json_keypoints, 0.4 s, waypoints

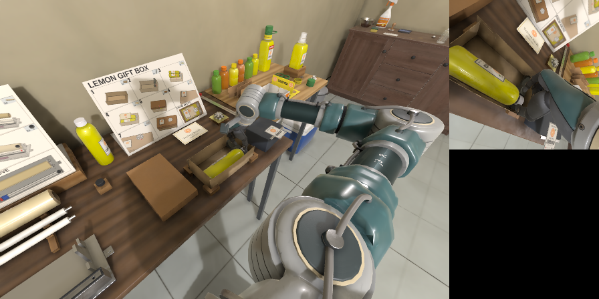R 327 -522 75, -29 -11 -95, 93 -24 -26, 22, tips 15 22 123, 15 72 125, 7 45 62, -10 42 56, -22 42 51. Base. Head -56 45. Camera 96 -73 562, 39 -58 -71, -83 -55 0
{"arm": {"points": [362.6, -508.0, 189.0, 307.9, -516.6, 80.5, 346.8, -526.7, 69.7], "thumb": [15.0, 21.9, 123.3], "index": [15.4, 71.8, 124.9], "middle": [6.6, 45.2, 62.2], "ring": [-10.1, 42.5, 56.2], "little": [-21.8, 41.6, 51.2]}, "base": [0.0, 0.0, 0.000], "head": [-0.983, 0.790]}

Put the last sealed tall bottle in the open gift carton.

{"arm": {"points": [385.6, -497.3, 318.2, 333.2, -506.0, 208.9, 369.3, -515.4, 199.2], "thumb": [14.9, 22.4, 124.3], "index": [15.1, 69.8, 124.9], "middle": [6.6, 43.6, 73.4], "ring": [-10.1, 40.4, 63.9], "little": [-21.3, 40.0, 55.9]}, "head": [-0.981, 0.790]}
